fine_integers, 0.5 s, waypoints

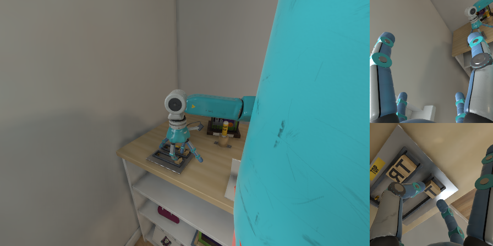R 350 -412 52, 0 -2 -100, -5 100 -1, 29, tips 0 -22 123, 92 0 113, 0 21 123, -89 0 114. L 410 290 410, 36 -93 -7, -92 -37 11, 126, tips 0 73 123, 73 0 123, 0 -73 123, -73 0 123. Base. Head -59 25. Camera 123 -79 376, 47 -78 -42, -86 -51 0
34961,-41178,5194,793,-31361,236,2937,0,-2183,12329,9151,0,11272,0,2094,12322,-8851,0,11438,40964,29048,40995,15709,-9497,13530,12610,0,7272,12312,7281,0,12308,0,-7281,12307,-7281,0,12307,0,0,0,-10303,4368

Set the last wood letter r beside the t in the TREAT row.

30007,-48442,12023,799,-31358,231,3584,0,-2373,12327,9741,0,10772,0,2403,12325,-9498,0,10904,40933,29047,41007,15706,-9502,13537,12610,0,7274,12311,7282,0,12307,0,-7282,12307,-7282,0,12307,-2,-4,1,-10296,4369
